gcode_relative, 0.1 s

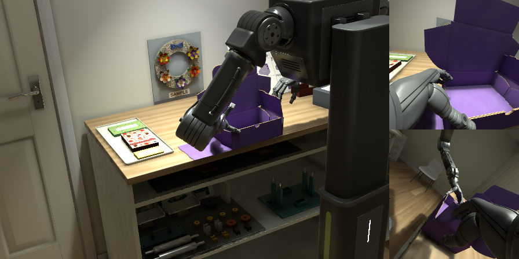R 381 -172 967, 3 28 -96, 12 95 28, 46, tips 13 14 105, 18 71 106, 4 72 105, -11 77 102, -23 78 90. L 416 76 911, 7 -77 -64, -100 -4 -6, 81, tips 17 14 100, 17 -92 100, 5 -99 98, -11 -101 96, -24 -95 80. Base. Camera -880 991 1597, 79 -47 -40, -53 -84 -7

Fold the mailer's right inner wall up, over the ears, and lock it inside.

T1 G91 G1 X2.1 Y7.6 Z-2.7 A0.5 B0.0 C0.7 S61.6
T1 M100 (middle) 0.0 1.5 -0.4
